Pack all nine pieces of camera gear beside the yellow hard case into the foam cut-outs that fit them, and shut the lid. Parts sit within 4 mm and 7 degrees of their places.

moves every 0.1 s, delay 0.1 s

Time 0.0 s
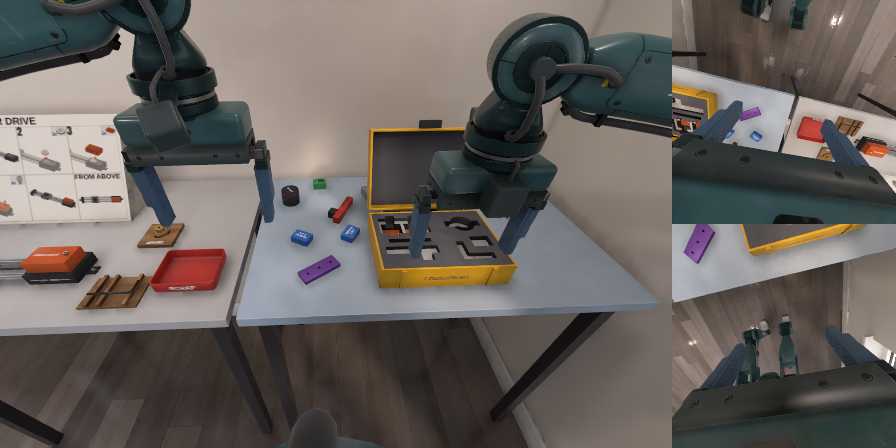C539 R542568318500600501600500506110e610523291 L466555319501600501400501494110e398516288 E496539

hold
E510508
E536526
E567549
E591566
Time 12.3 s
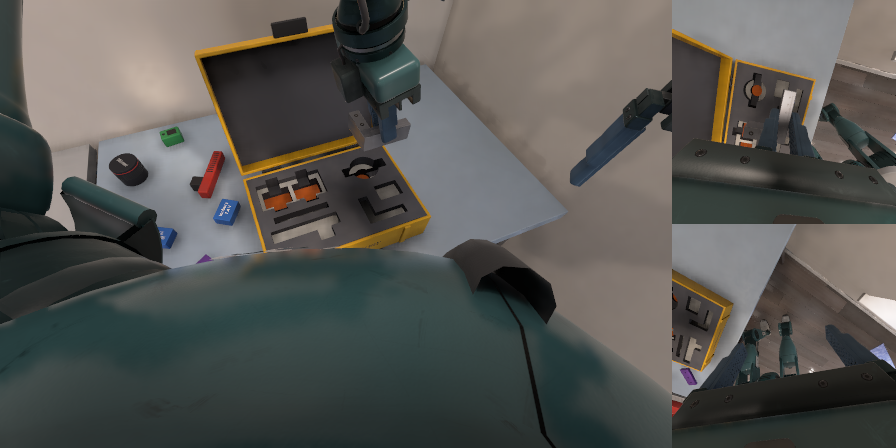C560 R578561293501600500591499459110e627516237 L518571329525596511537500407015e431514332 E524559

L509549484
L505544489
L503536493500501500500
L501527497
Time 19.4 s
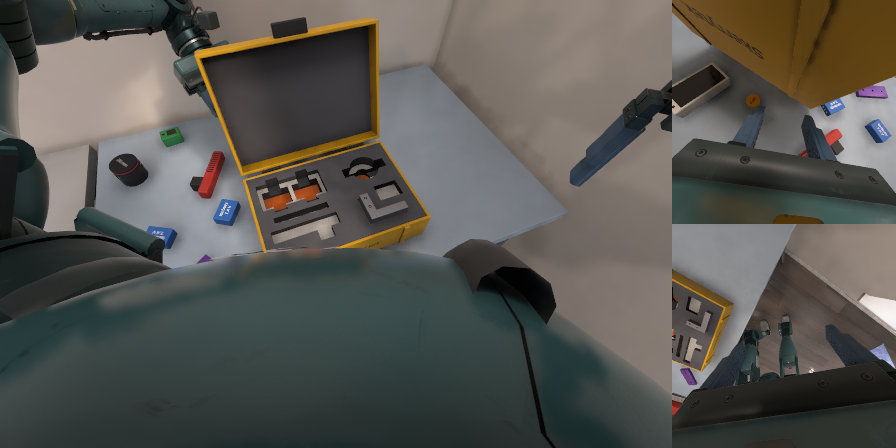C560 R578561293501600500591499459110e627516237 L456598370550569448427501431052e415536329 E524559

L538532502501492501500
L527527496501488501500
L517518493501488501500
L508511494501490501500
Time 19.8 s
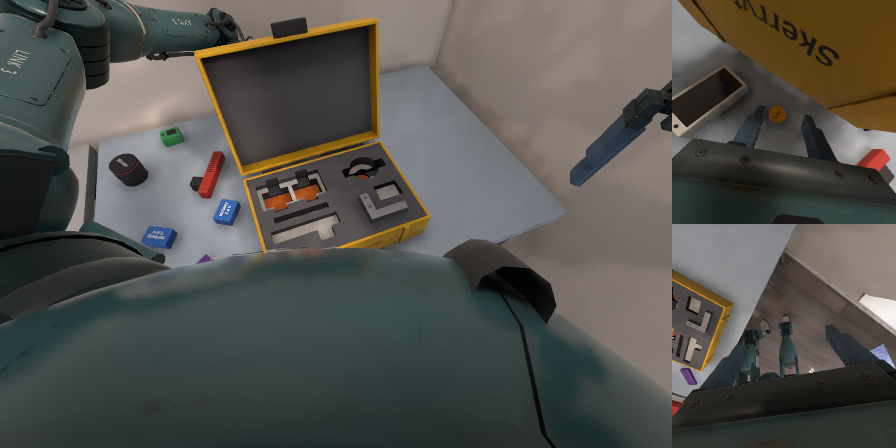C560 R578561293501600500591499459110e627516237 L472611372552570451430501428052e424543333 E524559

L504507497500494500500
L501505499500497500500
L500504500
hold
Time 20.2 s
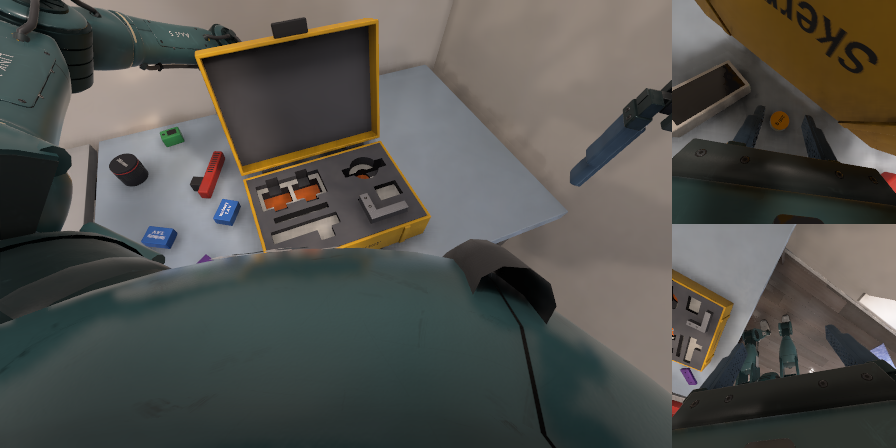C560 R578561293501600500591500459110e627516237 L475614370556570456438501422052e420543331 E524559

L500501500
hold
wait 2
L501506501e505502502
L502511501e508504503
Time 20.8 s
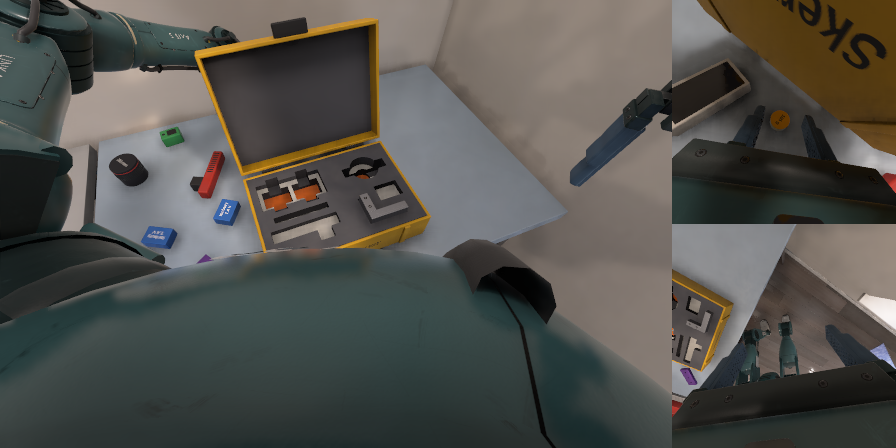C560 R578561293501600500591500459110e627516237 L474615370556571456438501422052e420543331 E524559

L501514501
L500514501
L500511500
L500507500
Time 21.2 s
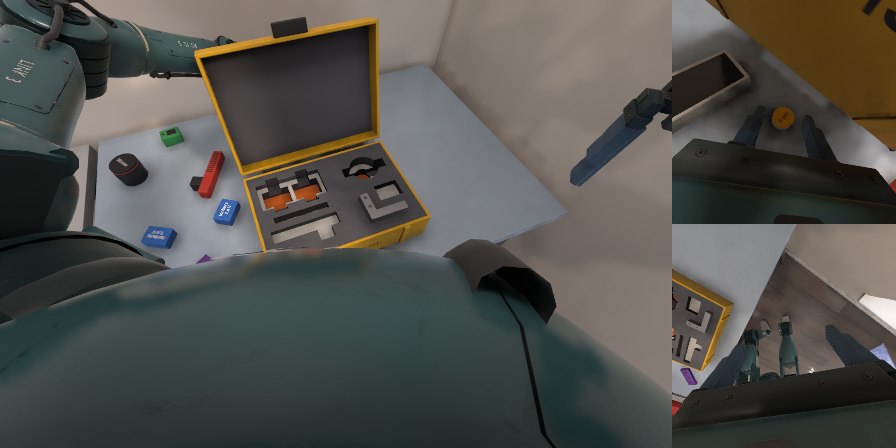C560 R578561293501600500591500459110e627516237 L475620371556571456438501422052e423546332 E524559

hold
L500501500
hold
L500500500500500499466
hold
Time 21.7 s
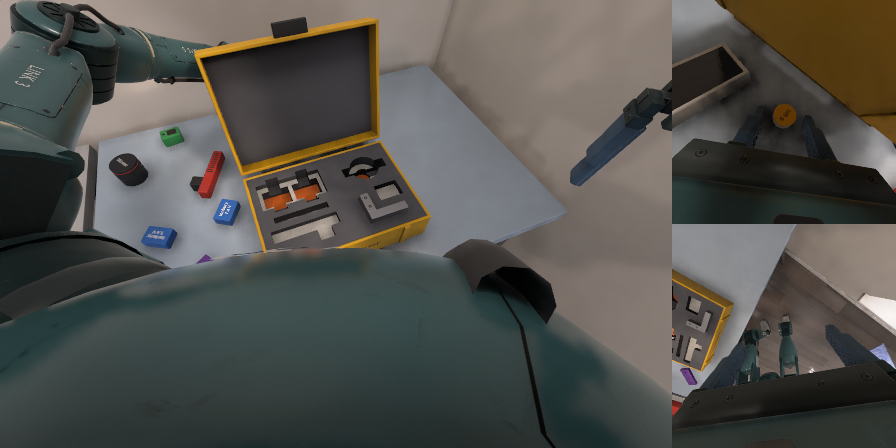C560 R578561293501600500591500459110e627516237 L475622371556571456438501422052e424547332 E524559

L500500500
hold
hold
hold
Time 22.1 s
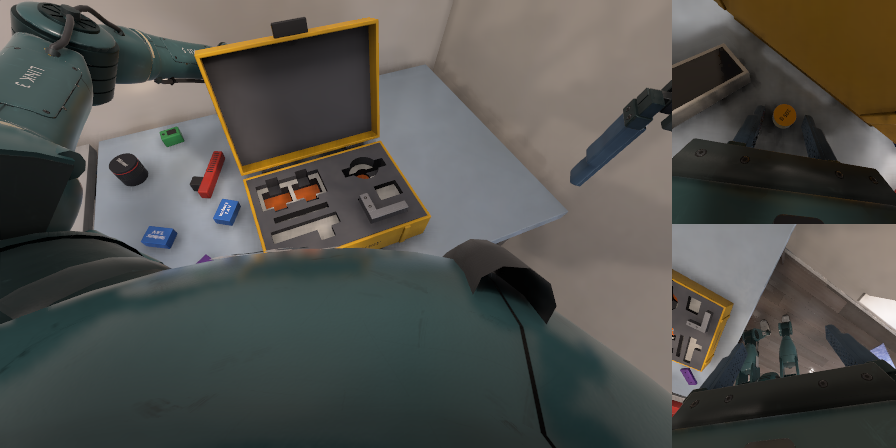C560 R578561293501600500591500459110e627516237 L475622371556570456438501422049e424547332 E524559

hold
hold
hold
hold
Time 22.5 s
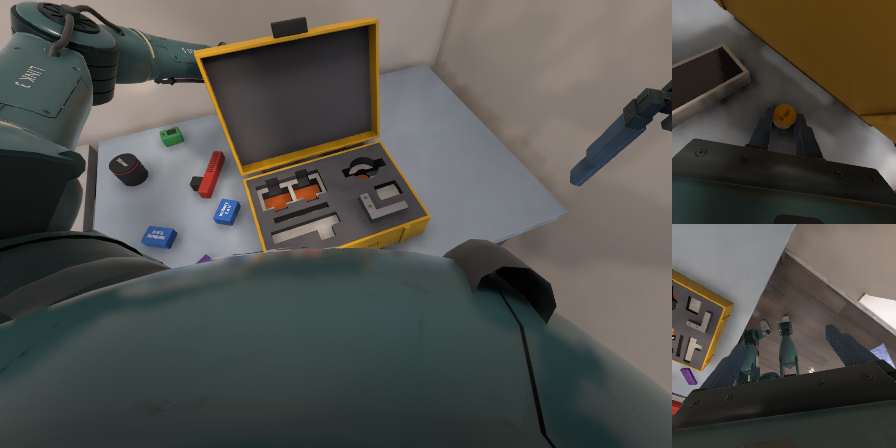C560 R578561293501600500591500459110e627516237 L475622371556570456438501422029e424547332 E524559

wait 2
L500494500500499500500
L498486500500498500500
L491477501500496500500
L482473503499493499500
L468480506499490499500
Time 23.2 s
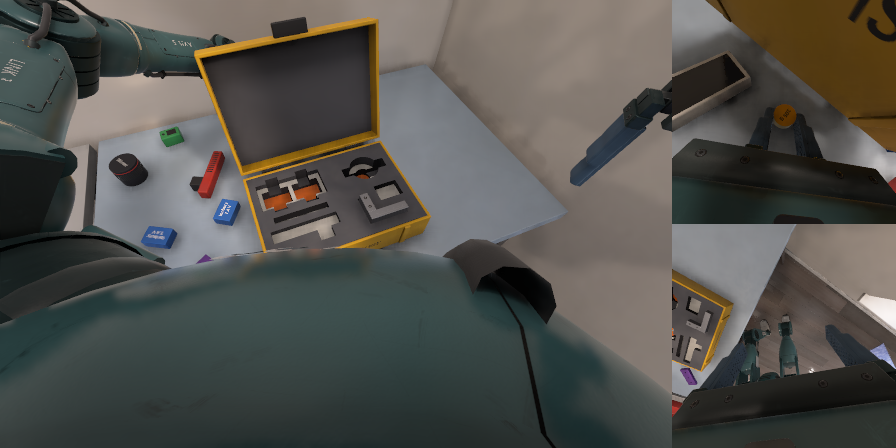C560 R578561293501600500591500459110e627516237 L473617371558570458440501420029e419544331 E524559

L455490507500488500500
L449497507500487500500e473496484
L448499507500486500500e477497486
L448500506500486500500
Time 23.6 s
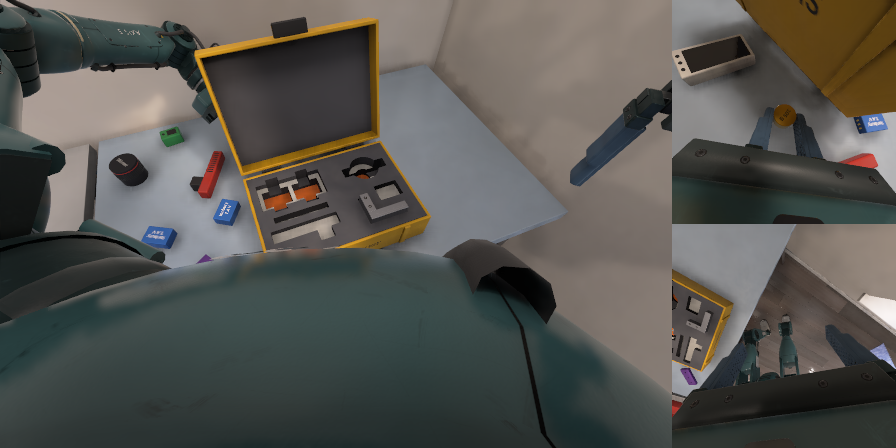C560 R578561293501600500591500459110e627516237 L456612374564570468455501411029e408541325 E524559

L447501505500486501500
L447501504500485501500
L449503504500485501500
L459511504500489500500
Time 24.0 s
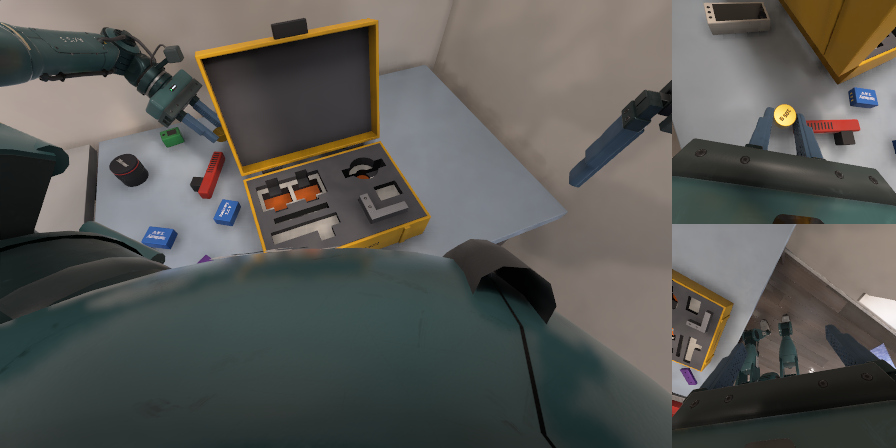C560 R578561293501600500591500459110e627516237 L434612376569570483475501403029e399541318 E524559

L471518504500494500500
L485519503
L494516502
L499512501
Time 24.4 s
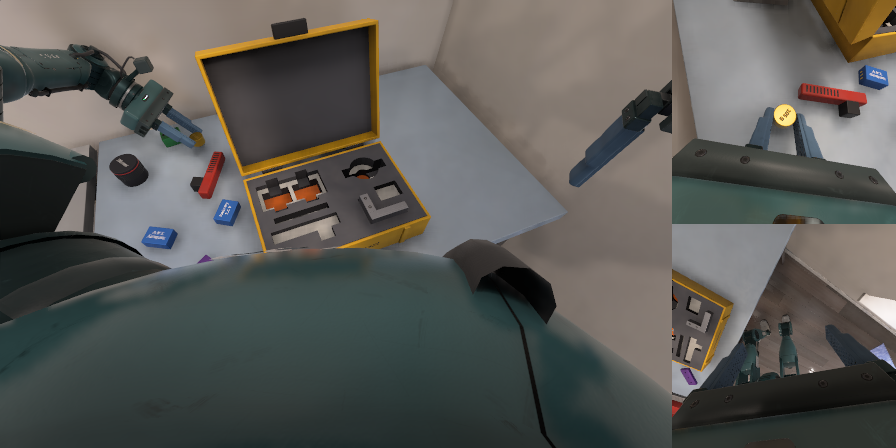C560 R578561293501600500591500459110e627516237 L420618377571570490486501401029e399546318 E524559

L499508500
L500505500
L500503500
hold
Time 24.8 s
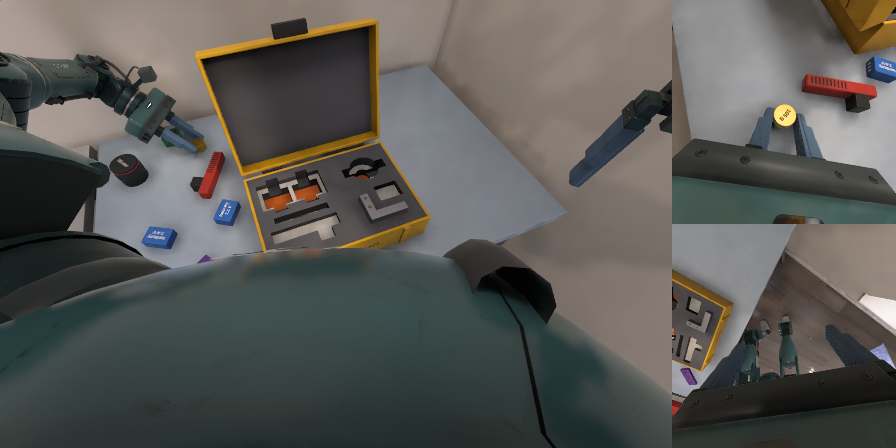C560 R578561293501600500591500459110e627516237 L420622378571570490486501401029e402550319 E524559

L500500500500500500522
hold
hold
hold
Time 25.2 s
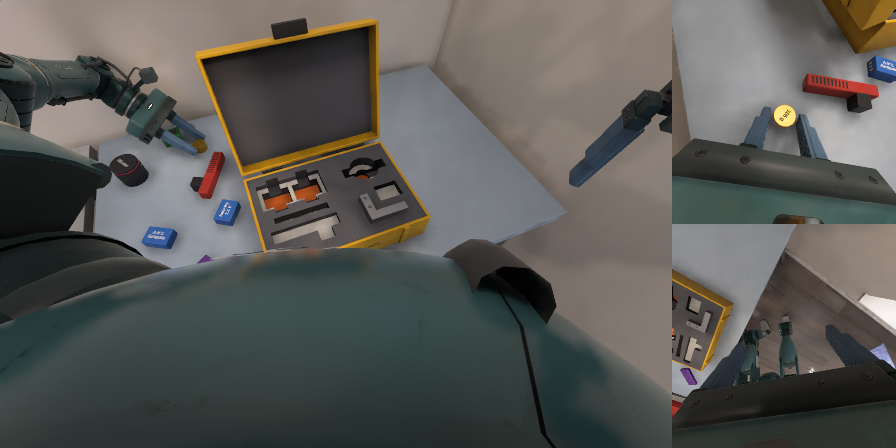C560 R578561293501600500591500459110e627516237 L420623378571570490486501401041e402550320 E524559

hold
hold
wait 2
L500491500
L500482500
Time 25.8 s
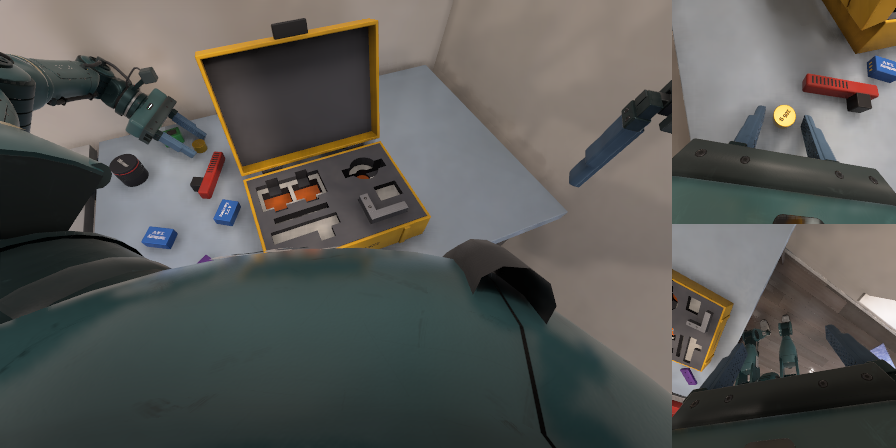C560 R578561293501600500591500459110e627516237 L420623378571570490486501401051e402550320 E524559

L501480502500498504500
L502484503501495509500
L502490505501493512500
L501495506501493514500
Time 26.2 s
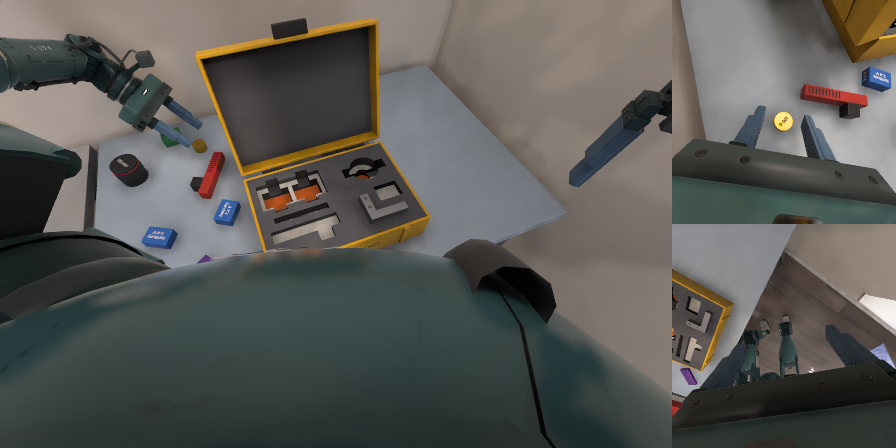C560 R578561293501600500591500459110e627516237 L420615378566574493489501401051e396542316 E524559

L501498506501492515500
L501500506501492515500
L500501504500492515500
L500501503500491515500
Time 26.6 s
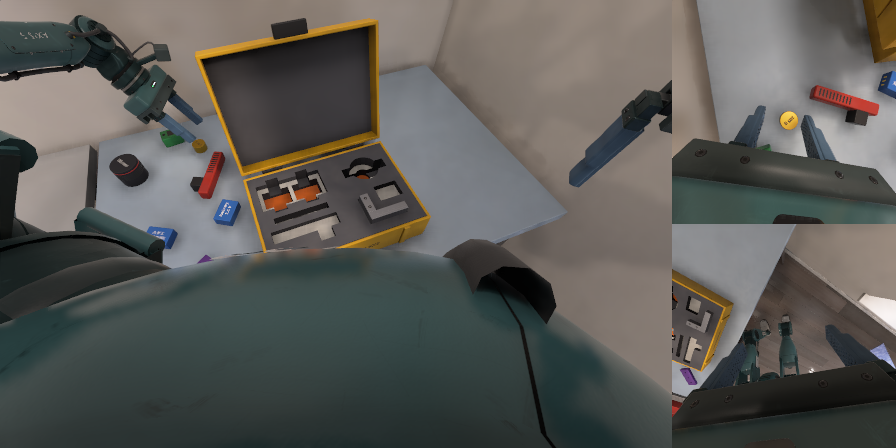C560 R578561293501600500591500459110e627516237 L421614381547588501502501400051e392537311 E524559

L500500502499491515500e496497496
L499500500498491515500
L499499498498490514500
L500499497498490514500
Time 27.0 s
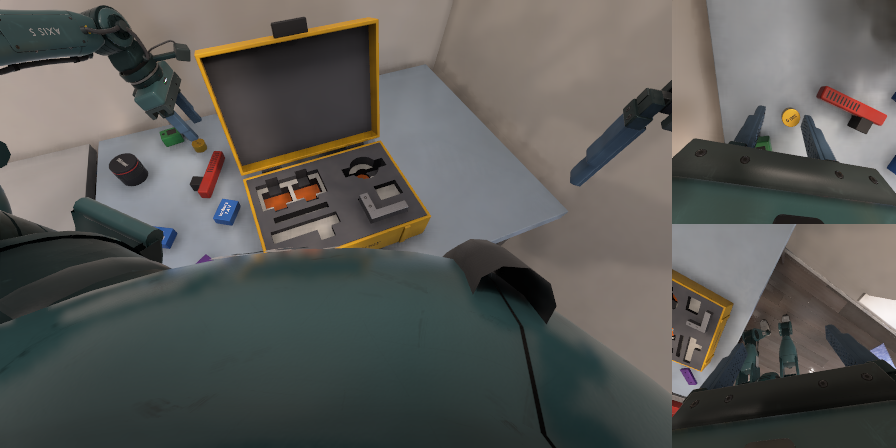C560 R578561293501600500591500459110e627516237 L421614382527596504515500401051e391535310 E524559

L499499495497489513500e501499502
L499498495497489513500e502500503
L498501494497490511500
L499503494497492508500
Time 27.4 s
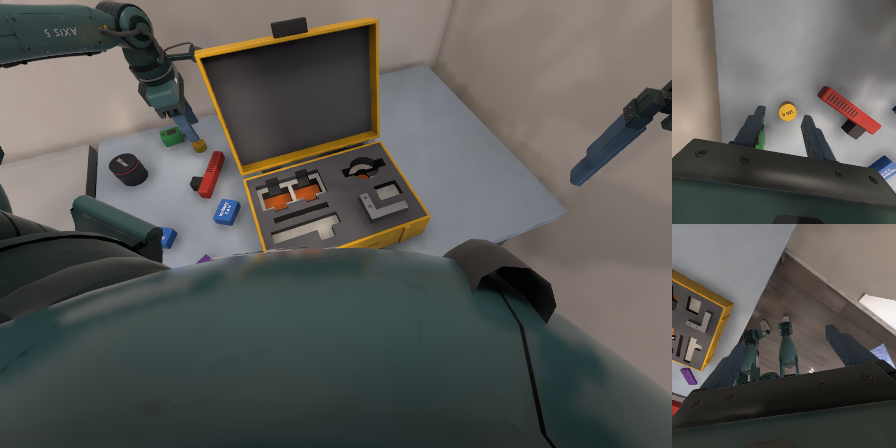C560 R578561293501600500591500459110e627516237 L420613380509599504529501404051e391534311 E524559

L499506495498495505500
L500508497499498502500
L500508499499499501500
L500505500
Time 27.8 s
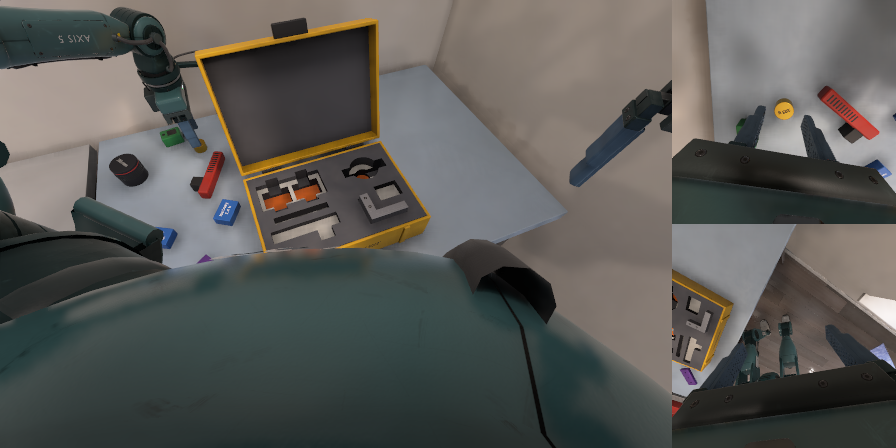C560 R578561293501600500591500459110e627516237 L420616378501600501537501407051e393534312 E524559

hold
hold
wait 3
L500504500
L499507499
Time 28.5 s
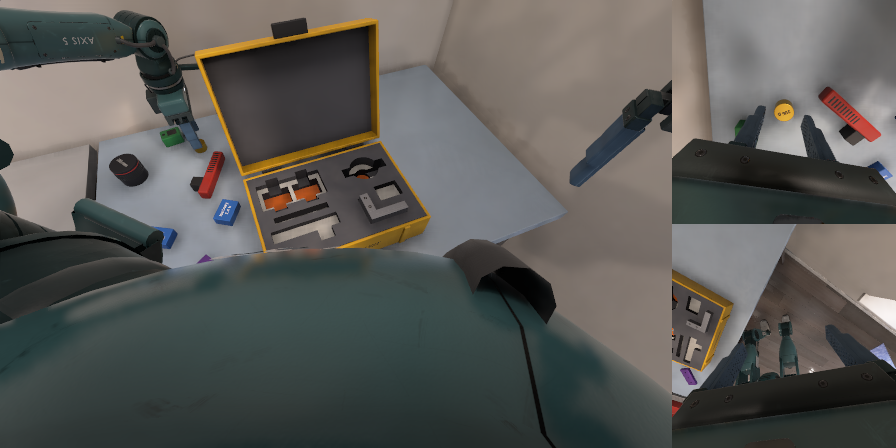C560 R578561293501600500591500459110e627516237 L420617378501600500537500407051e393535313 E524559

L499509499
L500509500
L500508500
L500505500501500500500
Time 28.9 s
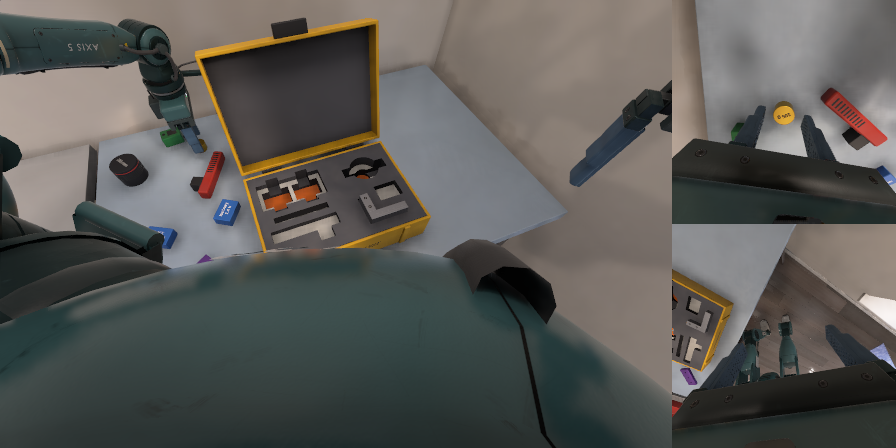C560 R578561293501600500591500459110e627516237 L420620378501600500537500407051e394535313 E524559

hold
L500500500
hold
L500500501500500500467
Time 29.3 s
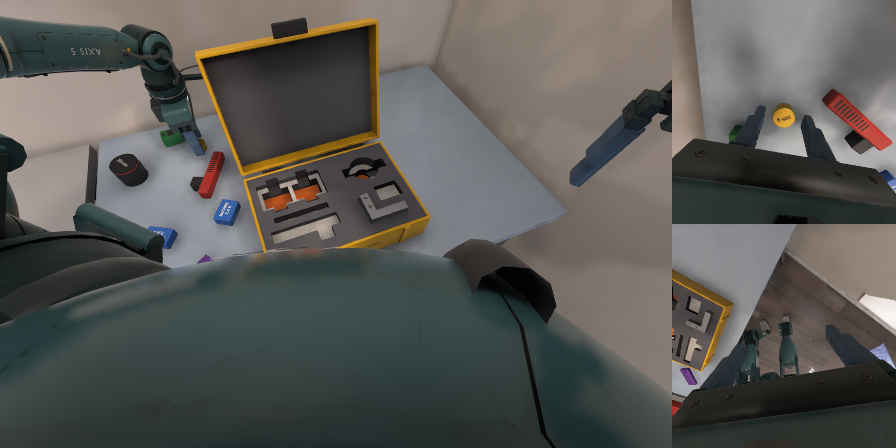C560 R578561293501600500591500459110e627516237 L420622378500600501537501407051e394536313 E524559

hold
hold
hold
hold
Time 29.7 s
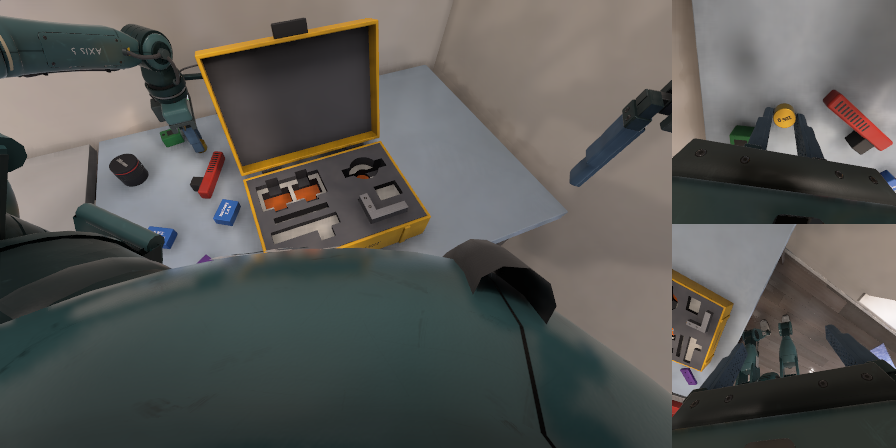C560 R578561293501600500591500459110e627516237 L420622378500600501537501407029e394536314 E524559

hold
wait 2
L500493500
L500485501
L500474502
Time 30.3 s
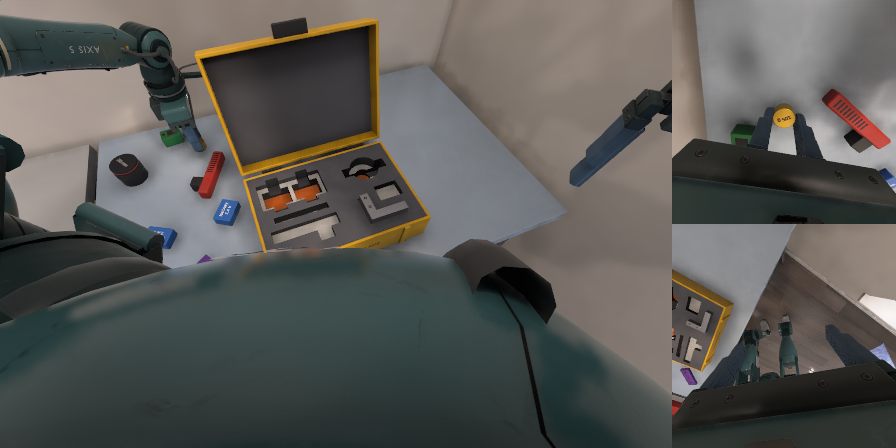C560 R578561293501600500591499459110e627516237 L420620378501600501537501407029e394536313 E524559

L501466503500499499500
L503456505
L504450506
L507447506
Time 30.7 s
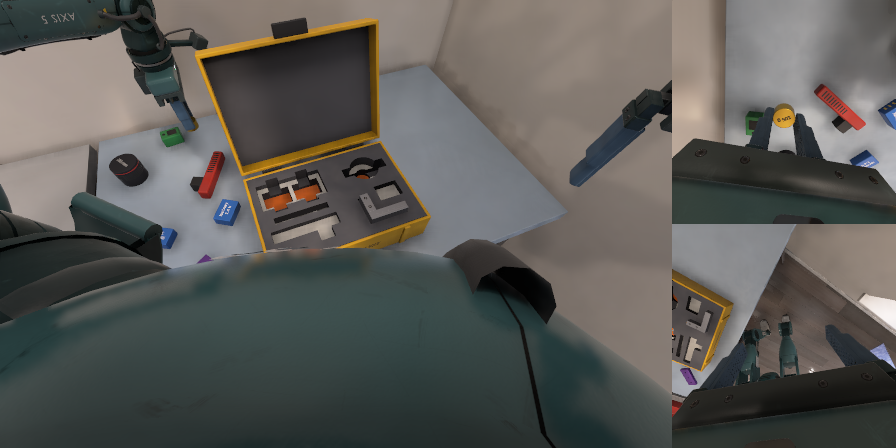C560 R578561293501600500591499459110e627516237 L421604379502600502538501407029e392533311 E524559

L510447505e504486503
L515448503e506484505
L519450502500501500500
L523453500500502499500
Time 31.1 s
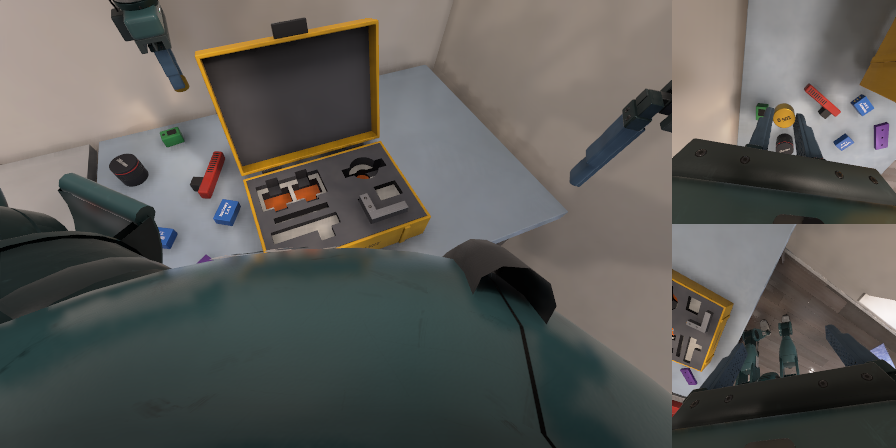C560 R578561293501600500591499459110e627516237 L425582381502600502537501407029e393528311 E524559

L527455497500502499500
L532458493500503499500
L536462489500504499500
L539467484500505499500e511484506
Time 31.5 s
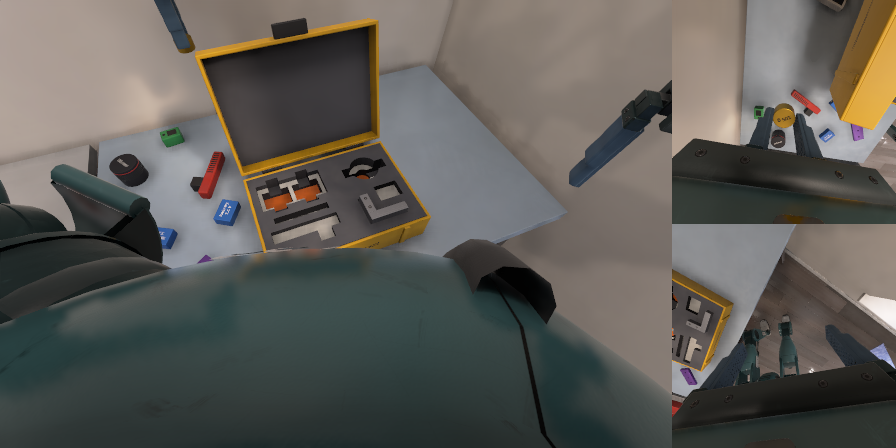C560 R578561293501600500591499459110e627516237 L436565379503600502534501406029e396522314 E524559

L541473481500505500500e511484505
L543479478500506500500e512486506
L545484476500507499500e513488507
L546490475500507499500e515489508
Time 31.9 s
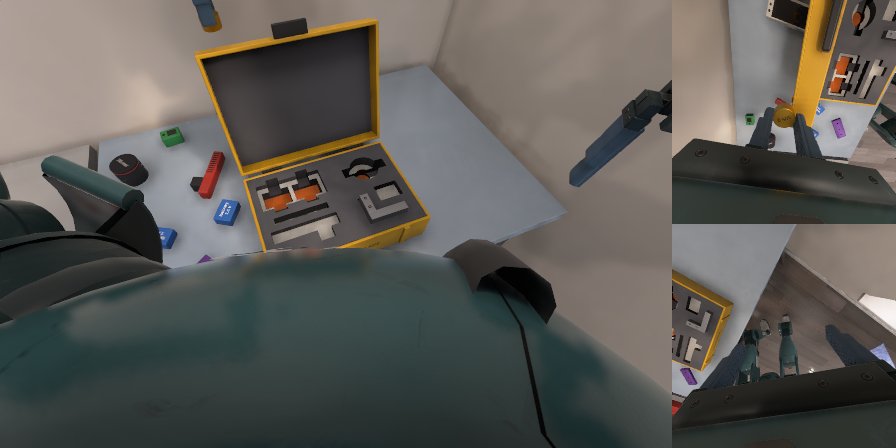C560 R578561293501600500591499459110e627516237 L455552370503600502526501403029e401516317 E524559

L547495475500507499500e518490510
L548501477499508500500e521490511
L548507478499509500500e523491512
L547514480500509500500e526493513
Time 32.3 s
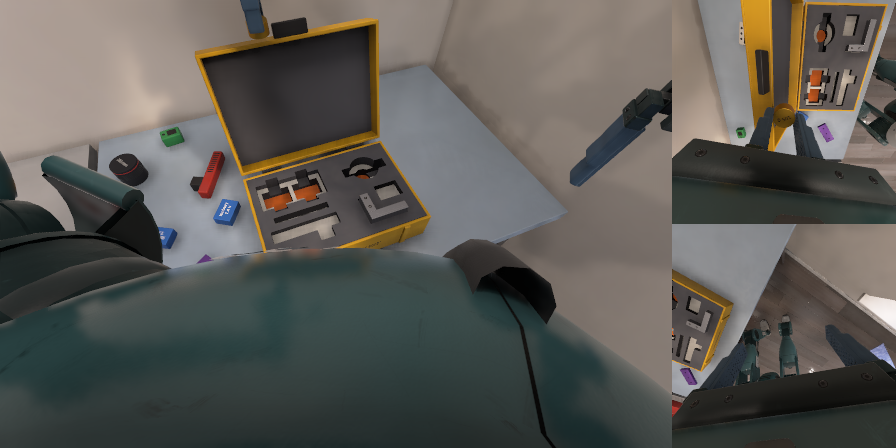C560 R578561293501600500591499459110e627516237 L476551360503600501515500401029e409511321 E524559

L546518482500508500500
L545524484500508500500
L543528486500509500500
L540533488500509500500
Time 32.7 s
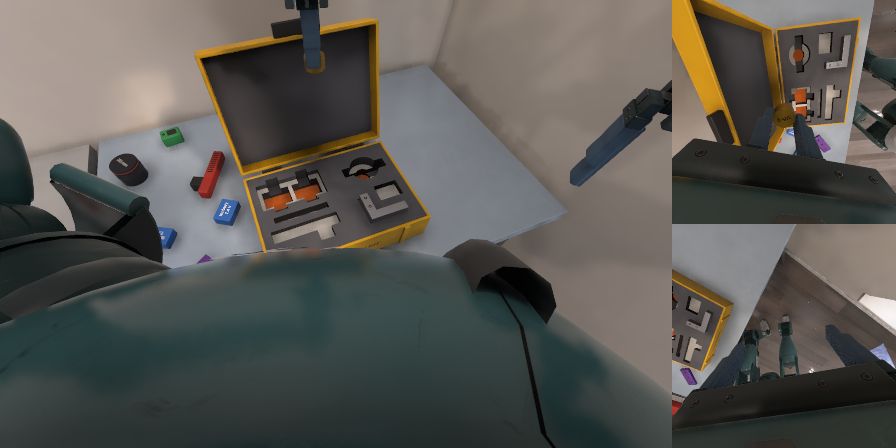C560 R578561293501600500591499459110e627516237 L493558353503600501504500400029e421509327 E524559

L536537490500508500500
L530542493500507501500e529510511
L525545495500506501500
L519548497500505500500
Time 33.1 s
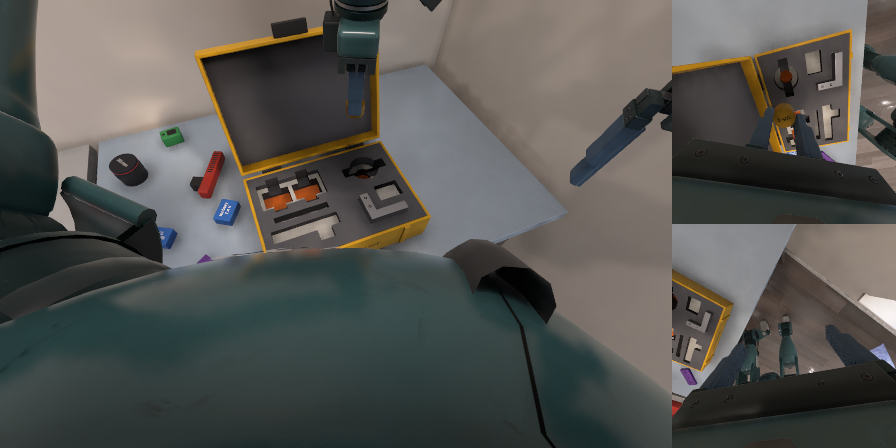C560 R578561293501600500591499459110e627516237 L510576348501600500490500400029e434513333 E524559

L512550498500504500500
L506545500
L503537500
L501527500
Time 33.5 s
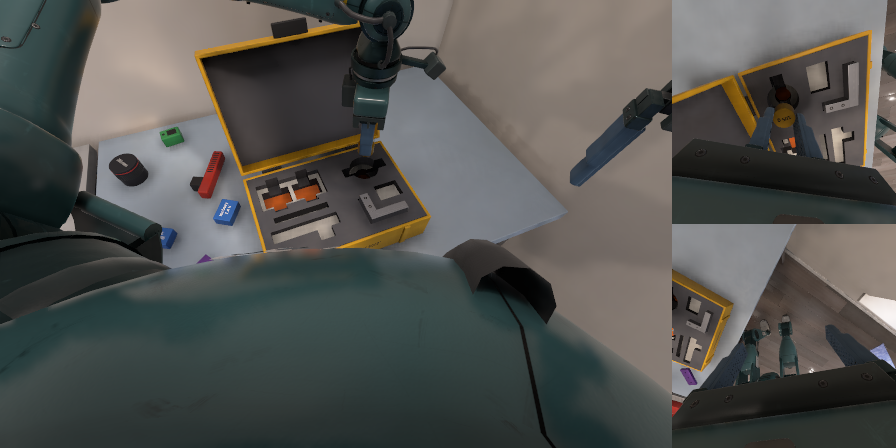C560 R578561293501600500591499459110e627516237 L515596348501600500486500401029e442522336 E524559

L500519500
L500511501
L500506501500501500500
L500503500
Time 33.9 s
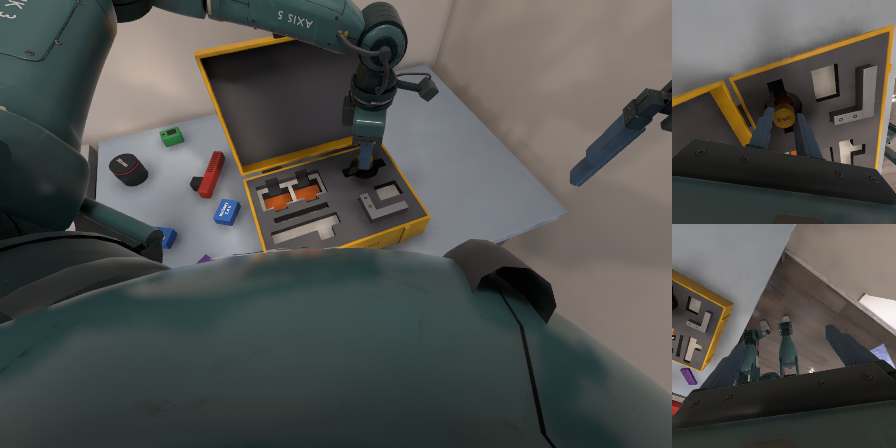C560 R578561293501600500591500459110e627516237 L515604348501600500486500401029e444526337 E524559

hold
hold
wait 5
L500499501
L500501501
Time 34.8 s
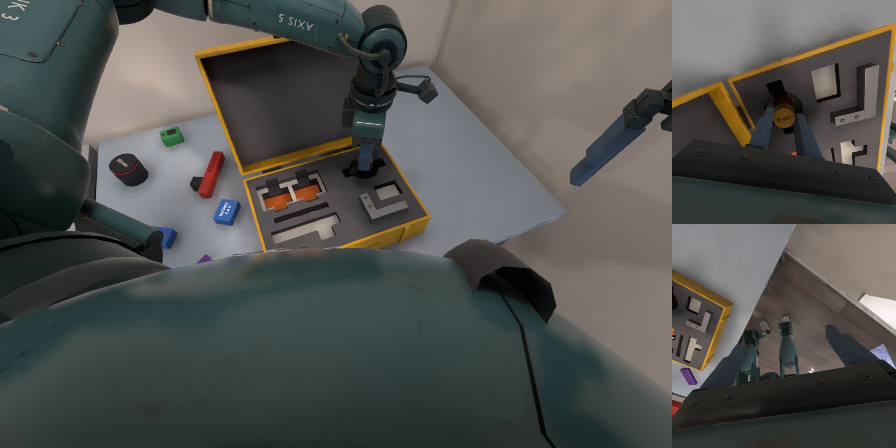C560 R578561293501600500591500459110e627516237 L515604348501600500485500401029e444527337 E524559

L500505500e503498500
L500510500e503500500
L500512500e504505501
L500513500
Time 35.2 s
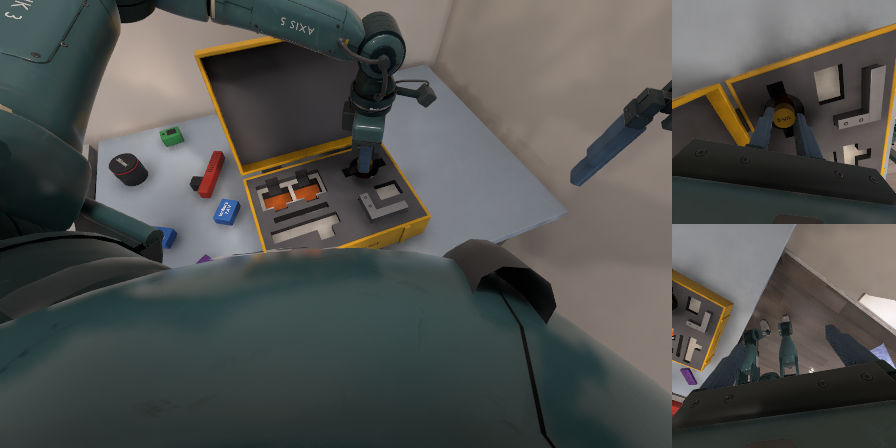C560 R578561293501600500591500459110e627516237 L515606348501600500485500401029e445526337 E524559

L500513500
L500514500
L500513500
L500508500
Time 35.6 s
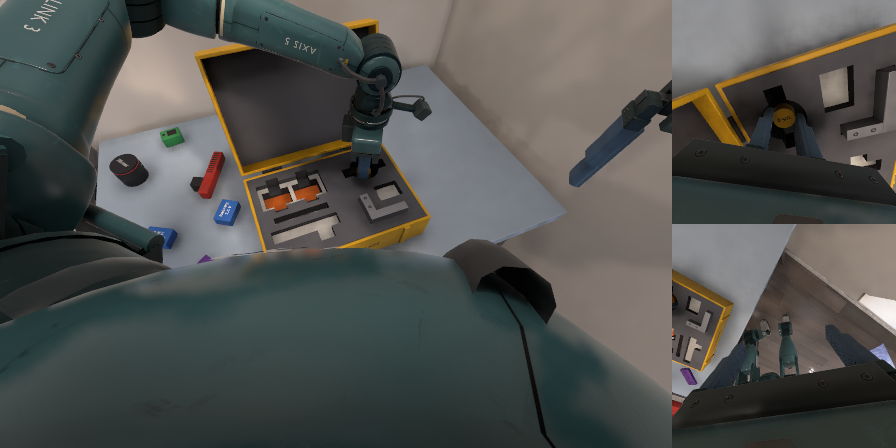C560 R578561293501600500591499459110e627516237 L515613348501600500485500401029e446530338 E524559

hold
L500500500
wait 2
L500500500500500501510
L500500500500500501505
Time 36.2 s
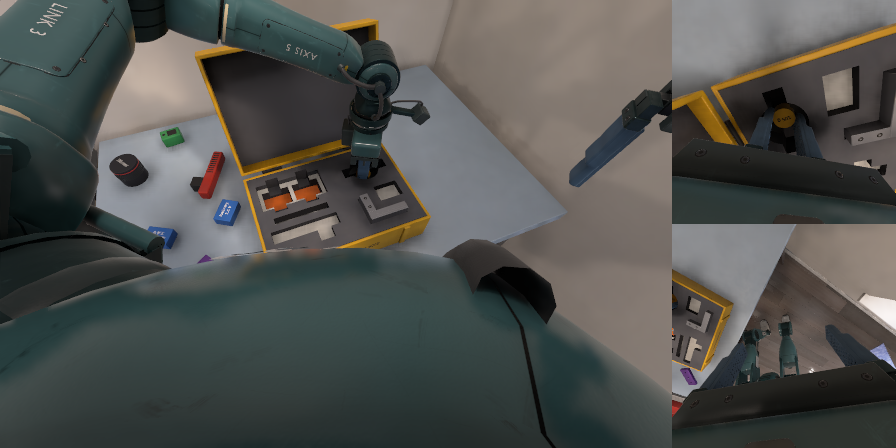C560 R578561293501600500591500459110e627516237 L515615348501600500485500401029e446531338 E524559

hold
hold
hold
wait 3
L500495500
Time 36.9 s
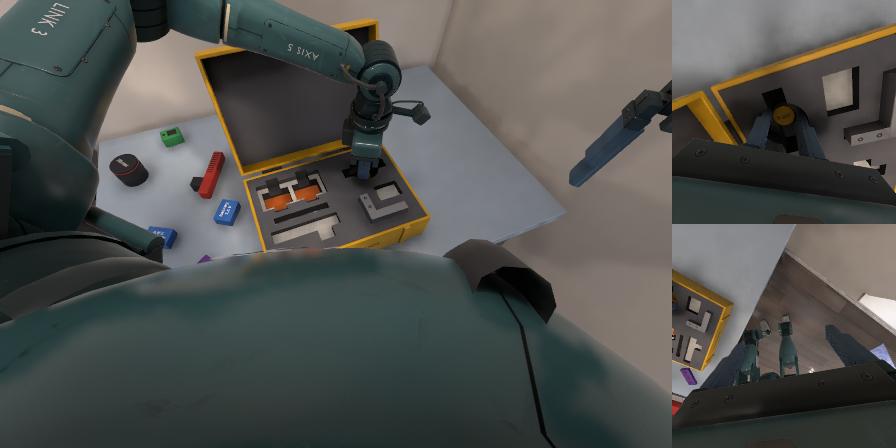C560 R578561293501600500591500459110e627516237 L515615348500600500485500401034e447531338 E524559

L500489500
L500482500
L500477500500500500520
L498467499500500499500
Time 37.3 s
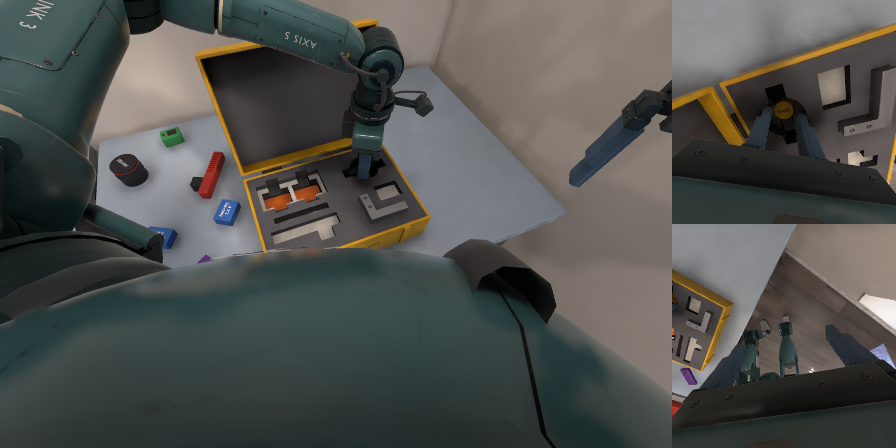C560 R578561293501600500591500459110e627516237 L515609348500600500485500401034e446529338 E524559

L496458499
L491451500500500499500
L487448500500499499500
L481449501500498498500e475476490
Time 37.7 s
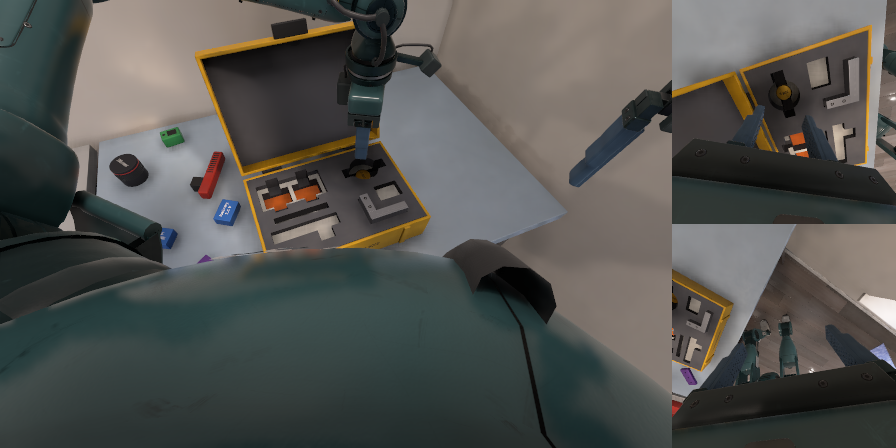C560 R578561293501600500591500459110e627516237 L512591348502600500485500401054e440522336 E524559

L476451501499498498500
L470455503499498498500
L466459504499497498500
L461464506499497498500
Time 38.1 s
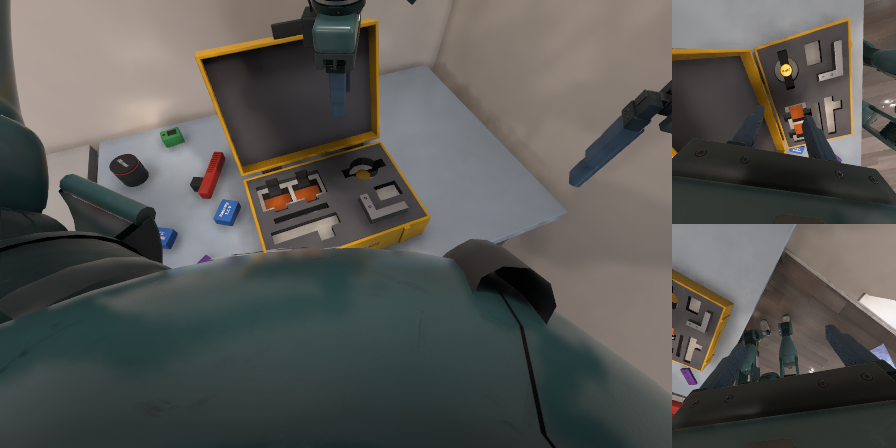C560 R578561293501600500591500459110e627516237 L501570349506600500489501401054e427514331 E524559

L457468508500496497500
L454472510500496497500
L452476512500496498500
L451482515499495498500e470506480
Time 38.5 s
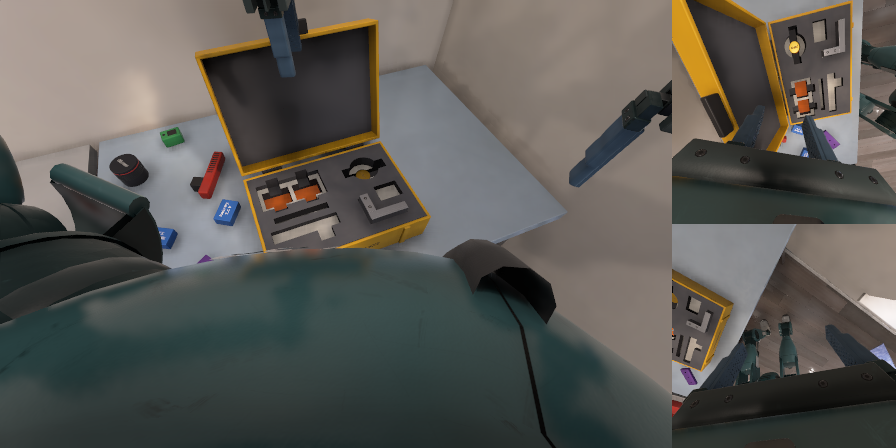C560 R578561293501600500591500459110e627516237 L483557352510599500494501400054e411514323 E524559

L450487518499494499500
L450493520500494499500
L450498522500494500500
L450504523500493501500
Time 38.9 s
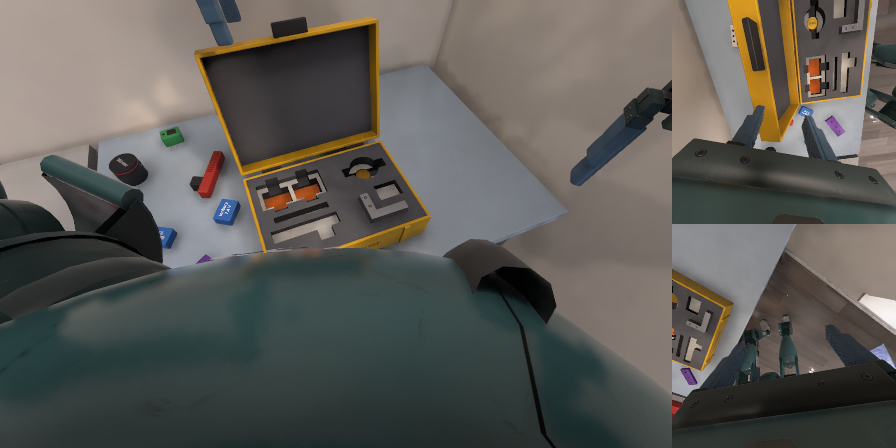C560 R578561293501600500591500459110e627516237 L461552360513599501502500400054e399517315 E524559

L450508524500493502500
L451513524500493502500
L453517524500492502500
L454522523500492503500e493506493
